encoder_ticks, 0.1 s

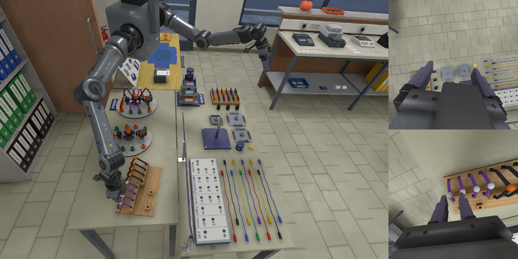R joints -3 85 -44 57 -46 19 59, 196 -773 139, 0 0 -100, -13 99 0, 28. L joints 68 -8 -16 52 -3 -92 21, 775 92 521, 50 6 -87, 4 -100 -5, 94. Torso joints 608. Base. Camera 581 -1140 1133, -11 68 -73, 97 24 8
2009,3017,1546,2695,1530,2270,2720,28,2820,1955,1868,2644,2012,1000,2285,94,608,0,0,2048

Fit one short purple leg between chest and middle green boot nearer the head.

2090,2963,1537,2599,1464,2252,2604,28,2821,1955,1868,2643,2012,1000,2285,94,608,0,0,2048
